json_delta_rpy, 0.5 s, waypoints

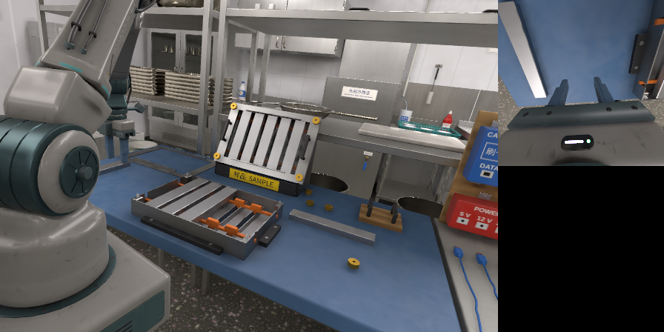R 391 398 921, 1 0 -100, 16 -99 0, 50. Base. Camera -63 -400 1221, 79 53 -32, 58 -81 11

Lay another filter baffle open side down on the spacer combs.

{"arm": {"position": {"x": -18.3, "y": 136.2, "z": -8.6}, "rotation": {"roll": 0.2, "pitch": 0.0, "yaw": 0.1}}}
